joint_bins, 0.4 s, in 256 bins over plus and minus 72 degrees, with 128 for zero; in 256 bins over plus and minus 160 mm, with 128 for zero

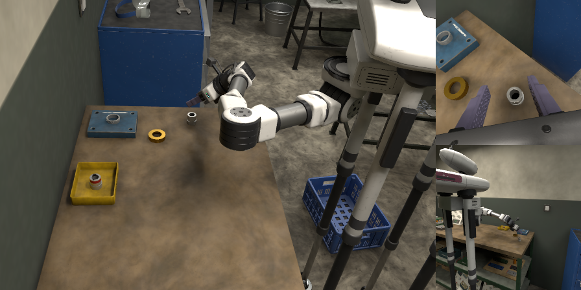R joints -50 95 96 141 139 71 -83, 682 -156 105, 69 -23 -68, -33 -95 0, 56. Torso joints 651. Base. Camera 454 1111 930, 8 -78 -62, -98 -17 8

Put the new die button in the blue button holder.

131 119 143 123 146 125 125 131 131 128 128 128
